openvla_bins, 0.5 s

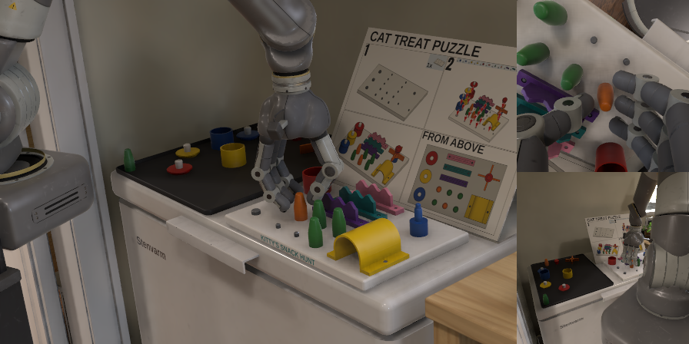R 70 34 1407, 10 93 35, -91 -6 41, 23, tips 0 -22 175, 30 19 177, 0 24 179, -30 19 177. Base. Camera 591, -9 -93 -35

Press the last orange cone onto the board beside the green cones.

124 95 153 128 128 128 44 128 126 129 128 130 129 128 129 128 128 130 129 128 128 128
